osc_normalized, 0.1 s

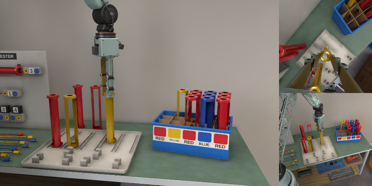R 736 188 1057, 0 0 -100, 0 -100 0, 52. Base. Camera 374 -948 1311, 41 89 -22, 91 -42 -1

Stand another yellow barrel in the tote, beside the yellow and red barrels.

[0.001, 0.000, 0.112, 0.000, 0.000, 0.000, 0.47, 0.000, 0.000, 0.000]
